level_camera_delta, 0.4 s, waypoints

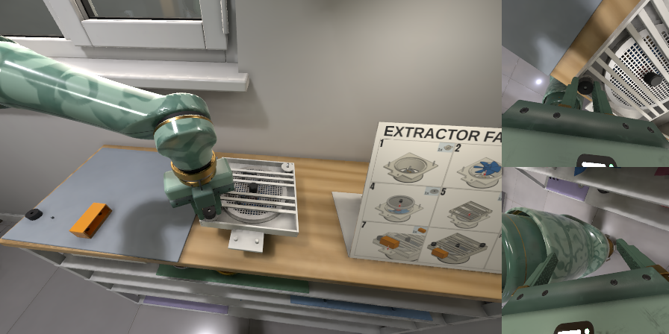R 222 686 -95, -49 84 26, 80 31 51, 110. L -90 346 221, 1 100 2, 94 -1 35, 26. Base. Head 7 44. Camera 1246, 0 70 72, 100 0 0

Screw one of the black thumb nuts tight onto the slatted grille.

R500500499500500500500 L500500500500602502474 B500500500 E500500
